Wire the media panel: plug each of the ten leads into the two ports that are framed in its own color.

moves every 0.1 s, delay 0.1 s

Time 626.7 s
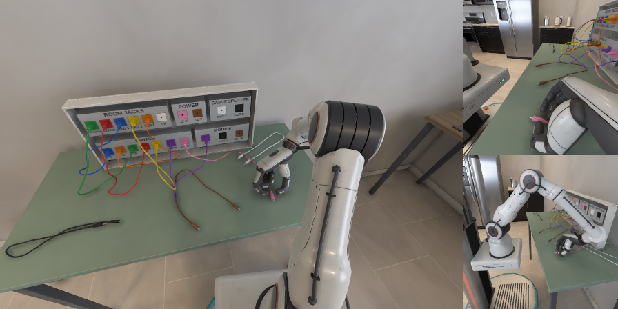C544 R539664358505584446400500490012t524543654i525590657m509561605r486557594l470555584e549553318

hold
R501501499501500500500
hold
Rt499502501i499499501
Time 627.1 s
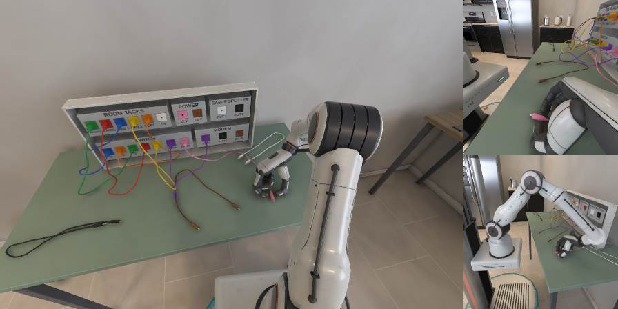C544 R539666358505585447400500491012t525543654i525590656m509561605r486557594l470555584e549553318

Rt500505500i500495500
hold
Ri500495500
Ri500496500
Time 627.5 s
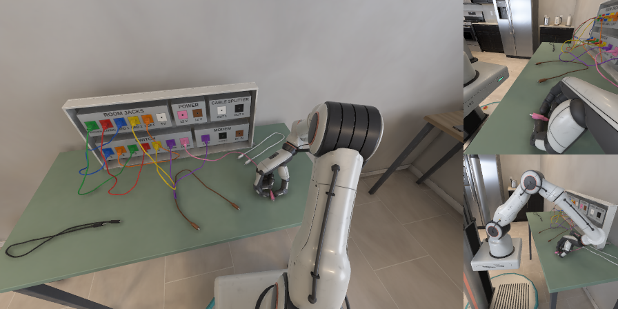C544 R539666358505585447400500491005t525547654i525586656m509561605r486557594l470555584e549553318

Rt499502501i500496501
Rt499502501i501496501
Rt499503500i501496500
R500501499t499504500i501495500
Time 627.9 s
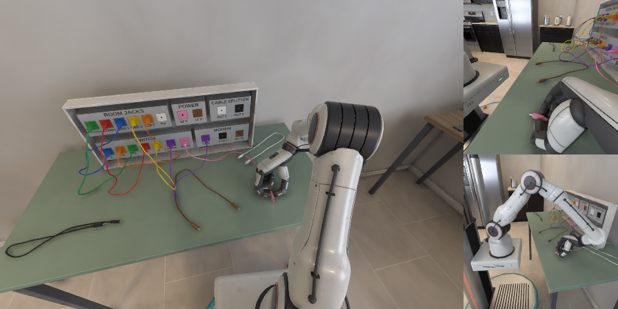C544 R539666358505585447400500491001t526549655i526581657m509561605r486557594l470555584e549553318

Rt499504500i500495500
Rt499501499i500498499
Rt500512494i502489493m500500497r500500497l500500498
Rt502521488i504480486m500500495r500500496l501500496
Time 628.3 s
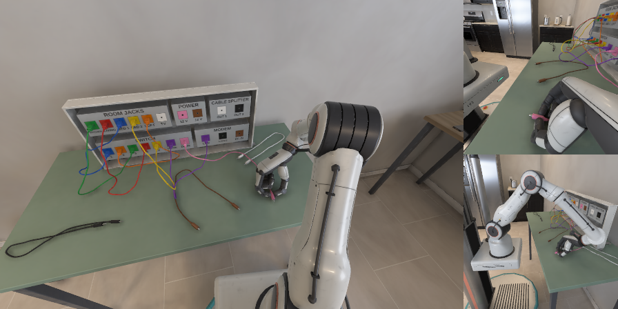C544 R539666358505585447400500491000t526551654i526579656m509562604r486557593l470555584e549553318

Rt503525486i505477484r500500496
Rm500500495r500500496l501501496
Rt503526486i505476485m500500496r500500496l501501496
Rm500500496r500501496
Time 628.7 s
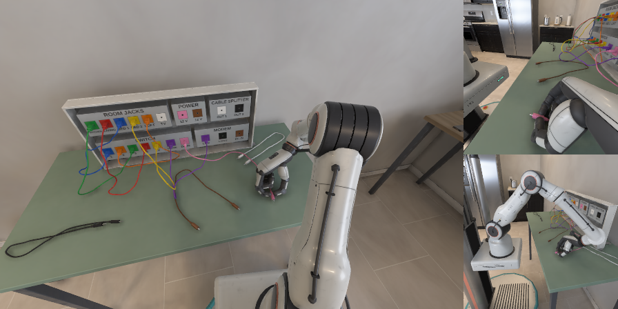C544 R539666358505585447400500491000t526551653i526578655m509562599r486557588l470556579e549553318

R500498499m500500496r500501496l500501497
R500495499m500500496r500501496l500501497
R500491498t503525486i505477485m500500496r500501496l500501497
R500487499t502521489i504481488m500500496r500501496l500501497
